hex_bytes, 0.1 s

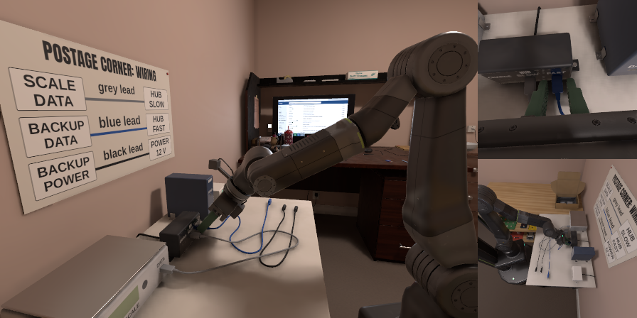R -95 297 573, -64 75 15, 22 0 97, 26. Camera 334, 0 21 98, 100 2 0

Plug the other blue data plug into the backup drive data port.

7DD81075A7ED7FC815C39
